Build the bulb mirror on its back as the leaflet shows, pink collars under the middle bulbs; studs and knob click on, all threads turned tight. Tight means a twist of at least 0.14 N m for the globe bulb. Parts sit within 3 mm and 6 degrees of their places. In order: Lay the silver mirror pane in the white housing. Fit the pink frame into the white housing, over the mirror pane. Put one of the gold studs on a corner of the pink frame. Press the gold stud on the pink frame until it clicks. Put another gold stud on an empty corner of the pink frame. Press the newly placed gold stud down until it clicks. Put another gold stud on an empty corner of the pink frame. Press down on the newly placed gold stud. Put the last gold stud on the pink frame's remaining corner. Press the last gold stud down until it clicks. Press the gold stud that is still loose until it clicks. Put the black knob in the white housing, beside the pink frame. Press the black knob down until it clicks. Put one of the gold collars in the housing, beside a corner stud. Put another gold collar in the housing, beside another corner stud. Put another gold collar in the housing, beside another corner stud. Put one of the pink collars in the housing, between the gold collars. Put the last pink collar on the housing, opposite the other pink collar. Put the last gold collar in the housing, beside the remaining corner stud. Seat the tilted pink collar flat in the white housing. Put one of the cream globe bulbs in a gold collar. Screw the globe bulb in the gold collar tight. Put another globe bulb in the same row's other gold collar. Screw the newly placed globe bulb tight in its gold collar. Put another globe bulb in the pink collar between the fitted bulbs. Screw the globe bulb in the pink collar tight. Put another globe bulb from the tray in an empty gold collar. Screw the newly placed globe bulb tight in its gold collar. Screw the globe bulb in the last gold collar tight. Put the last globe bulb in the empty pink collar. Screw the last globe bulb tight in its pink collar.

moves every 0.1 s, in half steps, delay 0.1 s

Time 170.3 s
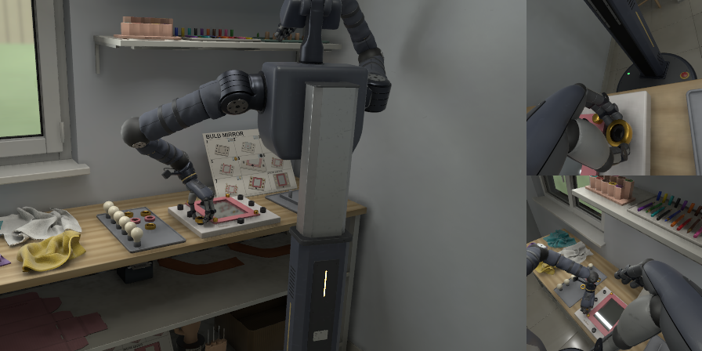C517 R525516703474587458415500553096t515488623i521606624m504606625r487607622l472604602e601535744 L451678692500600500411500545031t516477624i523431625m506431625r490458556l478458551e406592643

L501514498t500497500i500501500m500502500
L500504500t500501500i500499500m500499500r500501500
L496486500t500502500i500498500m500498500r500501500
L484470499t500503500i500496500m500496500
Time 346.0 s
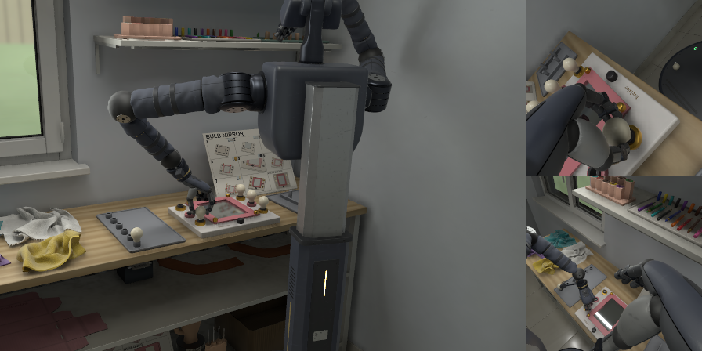C517 R525516703474587458415500553096t515488623i521606624m504606625r487607622l472604602e601535744 L450672692500600500404500472032t515476624i524429625m506429626r490460566l479461559e399571636

L502500501500612500500t502473490i498513496m500514494r500500497
L502498501500614500500t501474491i498513496m500515495r500500497l501500498e524516595
L503496499500616500500t500477493i499512497m499514496r500500497l501499498
L503498499499616502500t500478493i499511497m500513496r500500497l501499498e532504590
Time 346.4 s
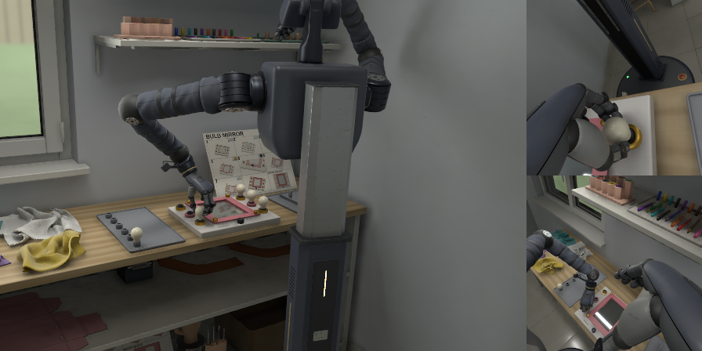C517 R524516703474587458415500553096t515488623i521606624m504606625r487607622l472604602e601535744 L450672692501600501418500558028t516474624i523431625m506430625r490460562l479460556e402575653

L503498499499614502500t500481495i499509498m500511497r500500497l500500498
L503498499499614502500t499485496i499506499m500508498l500500498e536498576
L501498498499614502500t499489497i499504499m500506498r500499497l500500498
L501498498499614502500t498492498i499503499m500505498l500499498
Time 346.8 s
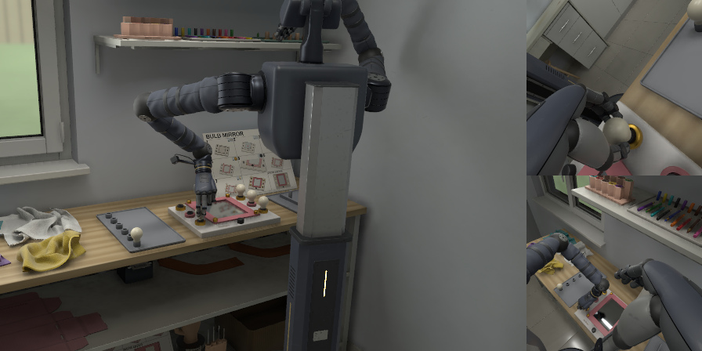C517 R525516703474587458415500553096t515488623i521606624m504606625r487607622l472604602e601535744 L450672692500600500491500600029t516475624i524431625m506431625r490460559l479460553e410576670

L501498498499612502500t498493499i500502500m500504499e531490552
L501498498500592500500t499496500i500501500m500502500
L501498498500556500500t500499500i501500500m500500501r500501501l500501501
L501498498499500502500t500501500i500499500m500499500
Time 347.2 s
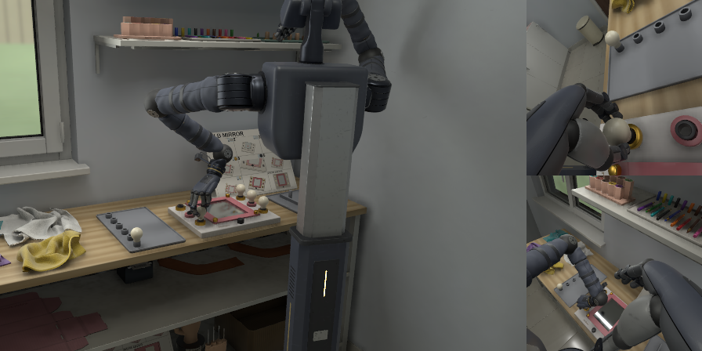C517 R525516703474587458415500553096t515488623i521606624m504606625r487607622l472604602e601535744 L451672692501600500560500580031t516476625i524431625m506430626r490459557l479459552e416575681

L499500497500438500500t500502500i500497500m500497500
L498500499500400500500t500503499i499496500m500496499e475508461
L498500499500388500500t500504500i500496500m500495500r500500502l501500502
L500500500500386500500l500500503
